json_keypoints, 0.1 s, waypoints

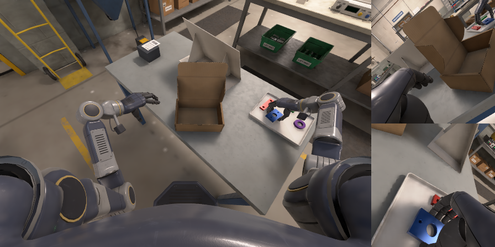R 517 -486 819, 0 0 -100, 81 58 0, 51, tips 15 12 124, 21 78 126, 4 77 125, -12 76 122, -27 79 109. L 463 169 932, 26 -27 -93, -64 67 -38, 96, tips 15 12 123, 21 -104 125, 4 -106 125, -12 -106 121, -28 -105 102. Base. Head 0 60. Camera 99 -1 1453, 49 0 -87, 0 -100 0
{"right": {"points": [516.5, -486.3, 938.7, 487.9, -507.1, 818.6, 545.6, -465.6, 818.7], "thumb": [14.9, 11.5, 124.4], "index": [21.2, 78.2, 125.7], "middle": [3.7, 76.9, 125.1], "ring": [-12.4, 76.0, 121.6], "little": [-27.4, 79.2, 109.5]}, "left": {"points": [432.2, 201.2, 1043.5, 426.3, 207.6, 910.5, 500.6, 130.0, 954.1], "thumb": [14.6, 12.0, 122.9], "index": [21.0, -104.3, 124.7], "middle": [3.9, -106.1, 125.3], "ring": [-12.2, -106.4, 121.3], "little": [-28.4, -104.6, 102.0]}, "base": [0.0, 0.0, 0.000], "head": [0.001, 1.052]}

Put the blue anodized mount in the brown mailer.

{"right": {"points": [516.1, -487.2, 937.2, 491.5, -504.8, 817.1, 541.6, -469.1, 817.4], "thumb": [15.0, 21.0, 123.9], "index": [21.2, 73.0, 125.5], "middle": [4.2, 75.7, 124.7], "ring": [-12.5, 73.7, 121.7], "little": [-27.5, 73.4, 109.5]}, "left": {"points": [433.2, 200.7, 1043.4, 426.3, 207.2, 910.4, 500.9, 129.4, 953.4], "thumb": [14.7, 12.1, 122.9], "index": [21.1, -106.0, 124.0], "middle": [3.9, -106.6, 124.9], "ring": [-12.2, -106.5, 121.2], "little": [-28.3, -104.9, 102.5]}, "base": [-0.1, 0.0, 0.000], "head": [-0.002, 1.050]}
